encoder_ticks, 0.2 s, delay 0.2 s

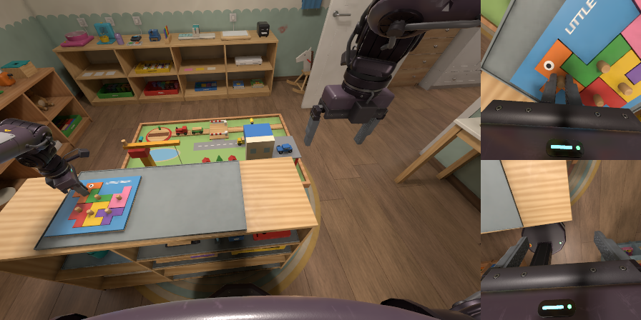R joints -24 142 44 110 -77 45 146, 425 -239 338, 0 0 -100, 0 -100 0, 110. L joints 94 56 -128 49 -64 24 -143, 500 566 38, 0 0 -100, -78 -63 0, 14. Torso joints 695. Base. Camera 122 -12 624, 65 -2 -76, -4 -100 -1
1772,3662,2544,3305,1171,2557,3714,110,3117,2683,594,2604,1318,2320,417,14,695,0,0,2048

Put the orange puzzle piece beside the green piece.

1773,3661,2544,3306,1171,2557,3714,110,3117,2685,595,2609,1319,2317,419,29,695,0,0,2048
